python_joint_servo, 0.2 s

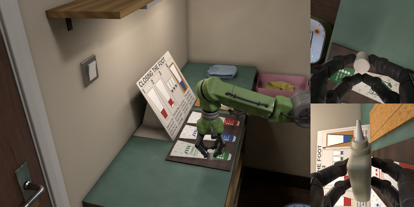R joints -45 -16 13 110 84 89 34, 507 -97 878, 89 -40 -24, -27 -2 -96, 24, tips 18 -19 146, 18 20 147, -18 20 146, -18 -20 147. L joints 8 -8 88 27 129 137 -40, 530 258 859, 0 -1 -100, 94 34 0, 18, tips 18 16 146, 18 -18 147, -18 -6 146, -18 6 146. Torso joints 627. Base. Camera 348 1211 1572, 33 -82 -46, -94 -34 -6
right.servo_j([-0.777, -0.278, 0.234, 1.921, 1.468, 1.550, 0.595])
right.gripper.move(0.024)
right.move_thumb(0.018, -0.019, 0.146)
right.move_index(0.018, 0.020, 0.147)
right.move_middle(-0.018, 0.020, 0.146)
right.move_ring(-0.018, -0.020, 0.147)
left.servo_j([0.136, -0.132, 1.542, 0.464, 2.246, 2.388, -0.692])
left.gripper.move(0.018)
left.move_thumb(0.018, 0.016, 0.146)
left.move_index(0.018, -0.018, 0.147)
left.move_middle(-0.018, -0.006, 0.146)
left.move_ring(-0.018, 0.006, 0.146)
torso.move(0.627)
base.move(0.000, 0.000, 0.000)

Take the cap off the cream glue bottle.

right.servo_j([-0.766, -0.301, 0.227, 1.949, 1.489, 1.499, 0.941])
right.gripper.move(0.008)
right.move_thumb(0.018, -0.012, 0.143)
right.move_index(0.018, 0.010, 0.143)
right.move_middle(-0.018, 0.009, 0.142)
right.move_ring(-0.018, -0.010, 0.144)
left.servo_j([0.210, -0.137, 1.491, 0.485, 2.290, 2.317, -1.031])
left.gripper.move(0.002)
left.move_thumb(0.018, 0.008, 0.143)
left.move_index(0.019, -0.008, 0.143)
left.move_middle(-0.018, 0.003, 0.142)
left.move_ring(-0.018, -0.003, 0.142)
